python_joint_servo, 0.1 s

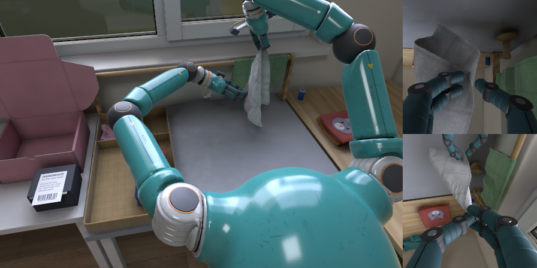R joints 167 41 -95 62 97 -115 42, 585 -116 347, 31 -42 -85, 95 12 29, 0, tips 0 -2 145, 12 4 148, -12 4 148. L joints 125 53 -79 75 -33 48 30, 627 -75 150, 1 -88 -47, 100 1 0, 15, tips 0 16 145, 12 -16 146, -12 -17 146. Torso joints 266. Base. Camera -226 253 721, 74 -15 -65, -20 -98 0
right.servo_j([2.912, 0.717, -1.661, 1.080, 1.700, -2.008, 0.737])
right.gripper.move(0.000)
right.move_thumb(0.000, -0.002, 0.145)
right.move_index(0.012, 0.004, 0.148)
right.move_middle(-0.012, 0.004, 0.148)
left.servo_j([2.187, 0.917, -1.384, 1.302, -0.575, 0.836, 0.531])
left.gripper.move(0.015)
left.move_thumb(0.000, 0.016, 0.145)
left.move_index(0.012, -0.016, 0.146)
left.move_middle(-0.012, -0.017, 0.146)
torso.move(0.266)
base.move(0.000, 0.000, 0.000)

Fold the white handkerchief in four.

right.move_thumb(0.000, 0.010, 0.139)
right.move_index(0.012, -0.009, 0.142)
right.move_middle(-0.012, -0.009, 0.142)
left.servo_j([2.187, 0.912, -1.385, 1.301, -0.577, 0.832, 0.532])
left.gripper.move(0.012)
left.move_thumb(0.000, 0.014, 0.145)
left.move_index(0.012, -0.015, 0.146)
left.move_middle(-0.012, -0.016, 0.146)
